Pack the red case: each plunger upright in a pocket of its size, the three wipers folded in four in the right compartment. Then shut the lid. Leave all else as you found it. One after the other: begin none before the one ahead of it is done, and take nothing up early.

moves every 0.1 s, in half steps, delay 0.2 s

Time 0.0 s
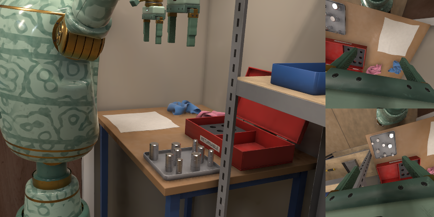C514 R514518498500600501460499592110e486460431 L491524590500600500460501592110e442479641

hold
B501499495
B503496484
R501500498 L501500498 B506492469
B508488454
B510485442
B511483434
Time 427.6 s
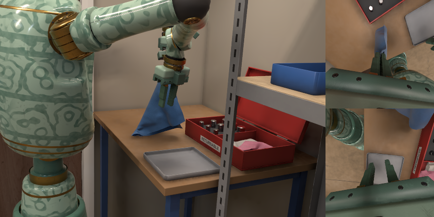C514 R506570528487598515575500566027e514492451 L509548574501600500469500405003e464502629

R503504529527512514500 L495476513499482502500
R501506533527510514500 L496478516500482500500
R502506531527510514500 L495478517500482500500
R502504531529512514500 L494478515500482500500
R503502529529512514500e495532485 L495480513500482500500
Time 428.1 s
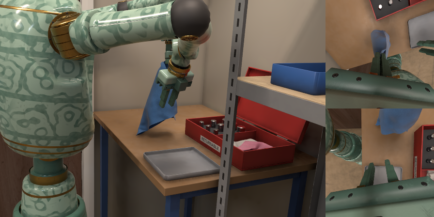C514 R507571535478590538581496558027e514500446 L508541578500600500486500401003e461497632

R503504529527512514500 L496480514502482501500
R504504532528512512500 L496478516502482501500
R505502530529512512500 L496480516500482500500
R503502529529512514500 L496480516500482500500
R503502529527512514500 L494478515500482500500
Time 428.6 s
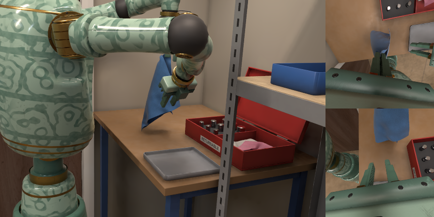C514 R508572544473574562588493547027e513509442 L506535582500600500503500400003e459494634

R505502530527510514500 L496478516500482500500
R503502529529510514500 L496480516500482500500
R505502528529512514500 L496480516500482500500
R505500528529512514500 L494478515500482500500
R505500528527512514500 L495478513500482500500
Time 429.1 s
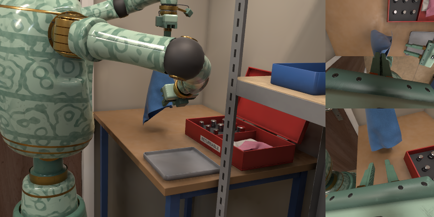C514 R510573552472552581593494536027e512521440 L505530587500600500521500402003e457492636

R504500528527512514500 L496478516502482501500
R504500526527512514500 L496480516502484501500
R504500521524510510500 L495482511500486500500e496500505
R502500516517506507500 L497488507500490500500e498504504
R501500507509504504500 L498494504500494500500e497496501
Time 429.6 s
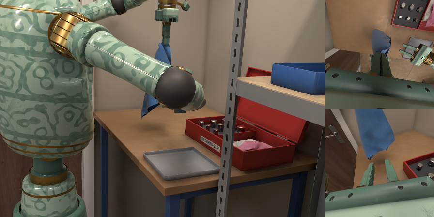C514 R512573559476527593597499525027e508538440 L504524591500600500536500407003e454488638

R501498503 Le497496501
hold
hold
L499500502
hold
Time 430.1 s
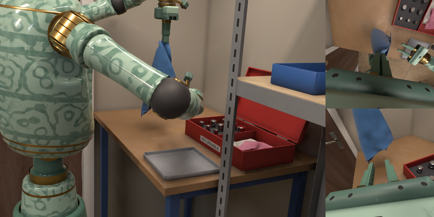C514 R512573561478521595597500523027e506544440 L504523591500600500540500408003e454488638

hold
hold
hold
hold
hold
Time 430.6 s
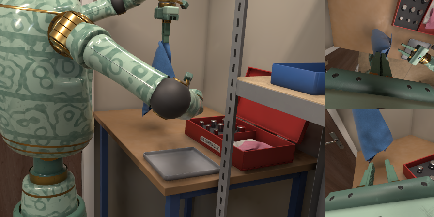C514 R512573561478521595597500523027e506544440 L504523591500600500540500408003e454488638

hold
hold
hold
hold
hold
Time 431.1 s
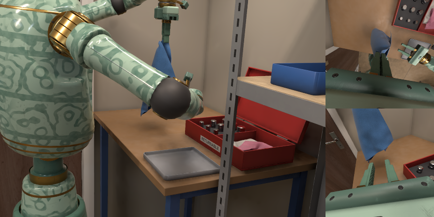C514 R512573561478521595597500523027e506544440 L504523591500600500540500408003e454488638

hold
hold
hold
hold
hold
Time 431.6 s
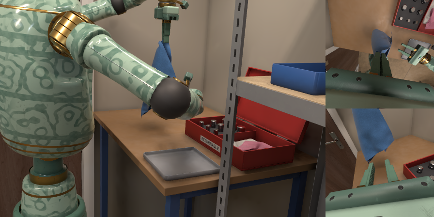C514 R512573561478521595597500523027e506544440 L504523591500600500540500408003e454488638

hold
hold
hold
hold
hold
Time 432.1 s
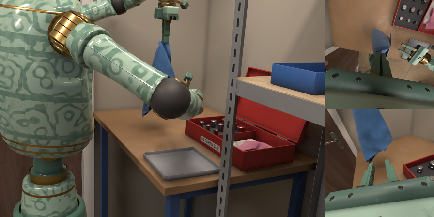C514 R512573561478521595597500523027e506544440 L504523591500600500540500408003e454488638

hold
hold
hold
hold
hold
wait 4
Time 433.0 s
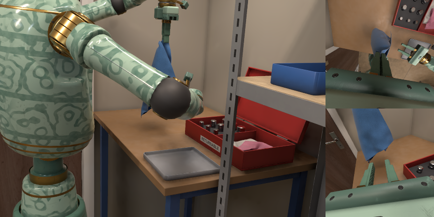C514 R512573561478521595597500523027e506544440 L504523591500600500540500408003e454488638

hold
hold
hold
L500498500500506500500
L502498501500512500500
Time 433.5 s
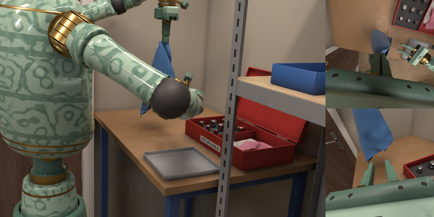C514 R512573561478521595597500523027e506544440 L504523591500600500540500408003e454488638

R499498502 L504500502500520500500
R499496502502498501500 L504500502500526500500
R499496502 L504500502500528500500
R497496501 L506498502500528500500
R497496501 L506498502500528500500
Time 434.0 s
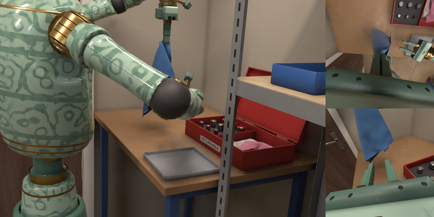C514 R512573561477520595597500524027e506544441 L505523592500600500524500403003e454488638

R499496502 L504500502500528500500
R499496502502498501500 L504500502500528500500
L506498502500528500500
R499498502 L506498502500530500500
R499496502 L506500502500528500500
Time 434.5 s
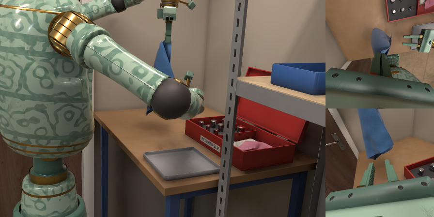C514 R512572562476519595597500525027e506544441 L507523592500600500497500400003e453486637

R499496502500498500500 L504500502498528499500
R499496502 L504498502498528499500
R499496502503498499500 L505498504500528500500
R497496501 L506498502500528500500
R497496501 L506498502500528500500
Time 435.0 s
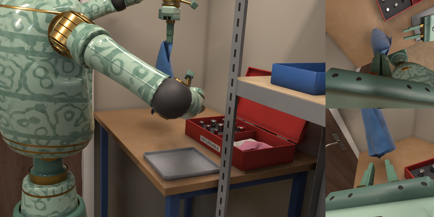C514 R512571562475519595597500526027e507544442 L508523593500600500470500405003e453485636

L504500502500528500500
R499496502502500501500 L504500502501528498500
R499496502502498501500 L506500502501528498500
R499496502 L506498502500528500500
L506498502500528500500
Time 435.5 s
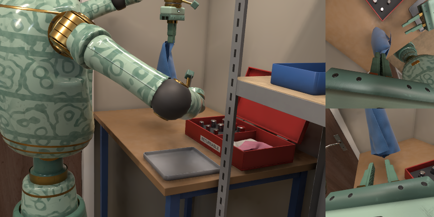C514 R512571563474518595597500526027e506545442 L510523594500600500446500416003e453484636

R497496503 L506498502500528500500
R497496503502498501500 L503500503500528500500
L503500503500528500500
R499498502 L506498502500528500500
R499496502 L506498500500528500500
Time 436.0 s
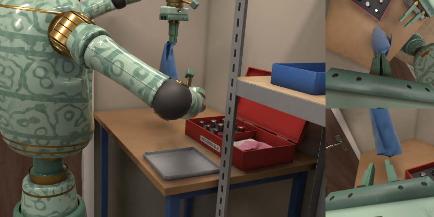C514 R512570563473517595596500528027e507545443 L511523595500600500426500433003e454483635

R499496502502500501500 L504500502500528500500
R497496501502498501500 L504500502500528500500
R497496501 L506498502500528500500
R499496502 L506498502500528500500e503504497
R499496502 L506498502500528500500
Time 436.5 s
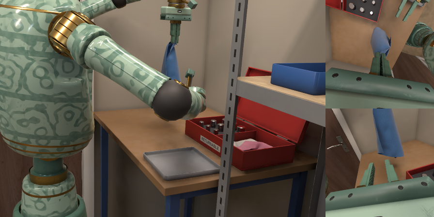C514 R511569564472516595596500528027e507545443 L513523595500600500411500455003e454482634

R499496502502498501500 L505500504500528500500
L503498503500528500500
R499496502 L504498502500528500500
L504500502500528500500
L504500502500522500500
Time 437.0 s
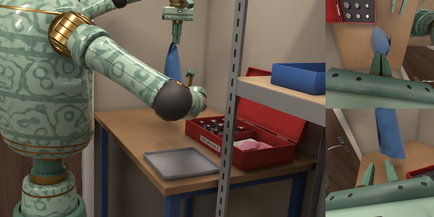C514 R511568564471515595596500529027e507546444 L515523596500600500402500480003e454482633

R497498501 L504498502500516500500
hold
hold
L498500499500500500500
hold
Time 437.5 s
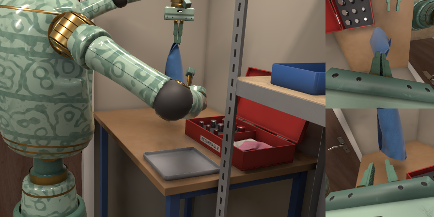C514 R511568564471515595596500529027e508546444 L516523596500600500400500496003e455481632

hold
hold
hold
hold
hold
hold
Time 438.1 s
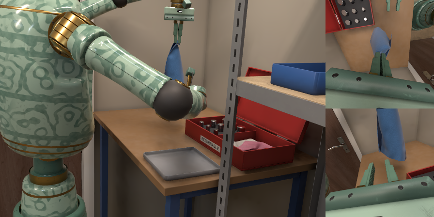C514 R511568564471515595596500529027e508546444 L516523596500600500400500496003e455481632

hold
hold
hold
hold
hold
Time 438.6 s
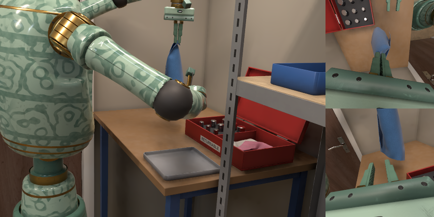C514 R511568564471515595596500529027e508546444 L516523596500600500400500496003e455481632

hold
hold
hold
hold
hold
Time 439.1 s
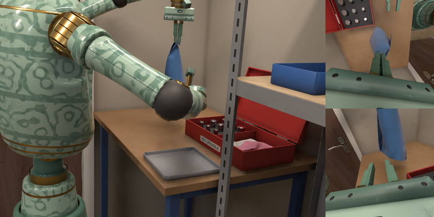C514 R511568564471515595596500529027e508546444 L516523596500600500400500496003e455481632

hold
hold
hold
hold
hold
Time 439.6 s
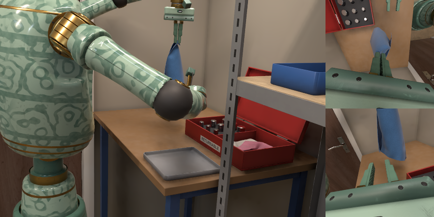C514 R511568564471515595596500529027e508546444 L516523596500600500400500496003e455481632

hold
hold
R500498500502498501492
R500500506
R496500514503498499500
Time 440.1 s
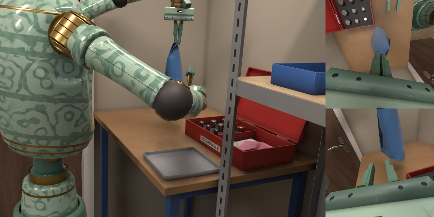C514 R511568564471515595596500529027e508546444 L516523596500600500400500496003e455481632

R495500522504498500500
R495500526504498502500
R495500528504496502500
R494500530504496502500
R494502530504496502500
